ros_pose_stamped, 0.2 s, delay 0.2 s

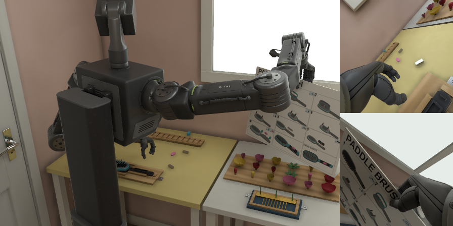R 559 -402 1283, 0 0 -100, 100 0 0, 0, tips 12 30 105, 16 42 105, 4 41 103, -11 38 102, -23 41 92. L 326 190 877, 0 0 -100, -99 -11 0, 38, tips 13 -14 105, 20 -64 106, 5 -65 105, -8 -34 56, -18 -33 50. Base. Camera -708 -957 1758, 66 64 -40, 68 -73 -4
right_pose: {position: {x: 0.5587, y: -0.4024, z: 1.2825}, orientation: {x: 0.707, y: 0.707, z: 0.000, w: 0.003}}
right_gripper: {position: 0.0000}
right_thumb: {thumb_x: 0.0121, thumb_y: 0.0302, thumb_z: 0.1046}
right_index: {index_x: 0.0161, index_y: 0.0419, index_z: 0.1053}
right_middle: {middle_x: 0.0037, middle_y: 0.0412, middle_z: 0.1025}
right_ring: {ring_x: -0.0109, ring_y: 0.0378, ring_z: 0.1019}
right_little: {little_x: -0.0234, little_y: 0.0413, little_z: 0.0916}
left_pose: {position: {x: 0.3262, y: 0.1905, z: 0.8768}, orientation: {x: -0.746, y: 0.666, z: 0.000, w: 0.000}}
left_gripper: {position: 0.0376}
left_thumb: {thumb_x: 0.0126, thumb_y: -0.0143, thumb_z: 0.1046}
left_index: {index_x: 0.0202, index_y: -0.0645, index_z: 0.1055}
left_middle: {middle_x: 0.0052, middle_y: -0.0647, middle_z: 0.1053}
left_ring: {ring_x: -0.0083, ring_y: -0.0337, ring_z: 0.0559}
left_little: {little_x: -0.0181, little_y: -0.0329, little_z: 0.0499}
base: {forward: 0.0000, left: 0.0000, turn_left: 0.000}

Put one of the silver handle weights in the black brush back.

right_pose: {position: {x: 0.5582, y: -0.4024, z: 1.2836}, orientation: {x: 0.707, y: 0.707, z: 0.000, w: 0.003}}
right_thumb: {thumb_x: 0.0120, thumb_y: 0.0453, thumb_z: 0.0985}
right_index: {index_x: 0.0163, index_y: 0.0322, index_z: 0.1017}
right_middle: {middle_x: 0.0038, middle_y: 0.0398, middle_z: 0.1018}
right_ring: {ring_x: -0.0103, ring_y: 0.0354, ring_z: 0.1009}
right_little: {little_x: -0.0233, little_y: 0.0412, little_z: 0.0915}
left_pose: {position: {x: 0.3898, y: 0.1192, z: 0.8669}, orientation: {x: -0.668, y: 0.745, z: -0.003, w: 0.001}}
left_gripper: {position: 0.0297}
left_thumb: {thumb_x: 0.0131, thumb_y: -0.0200, thumb_z: 0.1041}
left_index: {index_x: 0.0197, index_y: -0.0596, index_z: 0.1050}
left_middle: {middle_x: 0.0052, middle_y: -0.0600, middle_z: 0.1048}
left_ring: {ring_x: -0.0083, ring_y: -0.0337, ring_z: 0.0544}
left_little: {little_x: -0.0175, little_y: -0.0329, little_z: 0.0492}
base: {forward: 0.0001, left: 0.0002, turn_left: 0.000}
